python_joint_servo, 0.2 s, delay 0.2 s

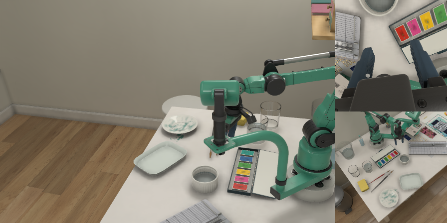R joints -62 -18 96 -3 83 35, 130 226 197, 11 9 -99, 46 -89 -3, 46. Camera -607 746 819, 79 -36 -50, -45 -89 -8
arm.servo_j([-1.087, -0.314, 1.668, -0.056, 1.440, 0.617])
arm.gripper.move(0.046)

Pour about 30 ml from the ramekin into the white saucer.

arm.servo_j([-1.108, -0.312, 1.797, -0.065, 1.352, 0.348])
arm.gripper.move(0.035)
